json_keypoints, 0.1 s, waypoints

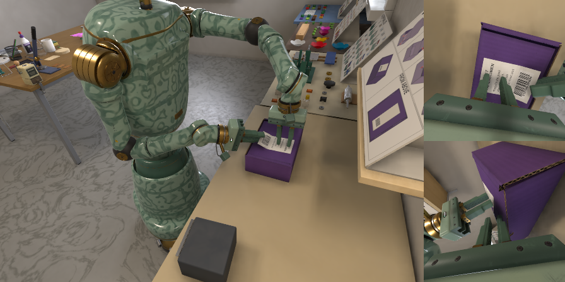R 506 -29 830, 83 50 -22, -26 0 -97, 13. L 588 -19 826, 3 -9 -100, -100 0 -3, 24. Base. Camera 668 -688 1360, -37 69 -63, 90 42 -7
{"right": {"points": [406.3, -89.5, 857.4, 510.6, -29.0, 846.4, 502.1, -29.0, 814.6]}, "left": {"points": [583.8, -8.5, 945.3, 566.0, -19.1, 825.1, 609.8, -19.0, 826.6]}, "base": [0.0, 0.0, 0.000]}

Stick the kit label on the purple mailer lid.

{"right": {"points": [393.4, -93.4, 859.3, 497.7, -32.7, 848.0, 488.9, -32.8, 815.9]}, "left": {"points": [584.2, -7.4, 940.7, 566.5, -19.2, 820.6, 610.2, -18.7, 822.0]}, "base": [0.0, 0.1, -0.001]}
